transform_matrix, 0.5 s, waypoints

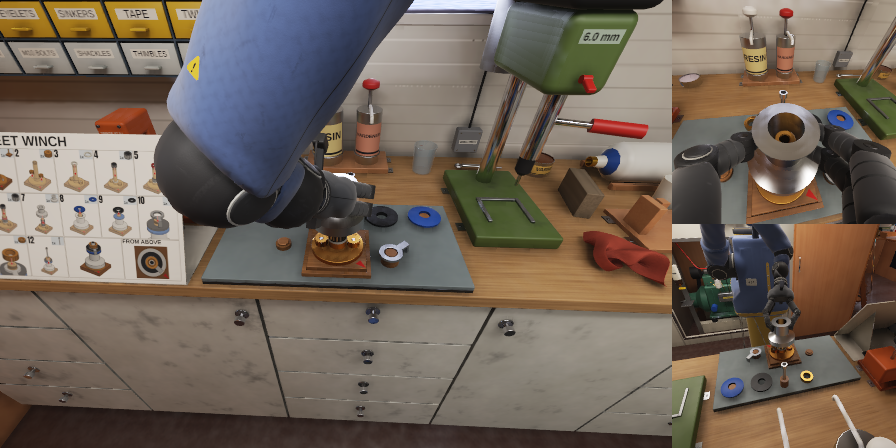R 612 80 177, 82 -8 -56, -10 -100 0, 50, tips 0 -36 176, 15 37 178, -15 37 178. Camera 139 11 499, 77 11 -63, 14 -99 0
matrix: 0.557 -0.099 0.825 0.612 -0.057 -0.995 -0.081 0.080 0.829 -0.002 -0.560 0.177; gripper: 0.050; thumb: 0.000 -0.036 0.176; index: 0.015 0.037 0.178; middle: -0.015 0.037 0.178

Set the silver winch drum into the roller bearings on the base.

matrix: 0.555 -0.098 0.826 0.611 -0.057 -0.995 -0.080 0.080 0.830 -0.002 -0.558 0.169; gripper: 0.035; thumb: 0.000 -0.015 0.170; index: 0.015 0.019 0.174; middle: -0.015 0.019 0.174
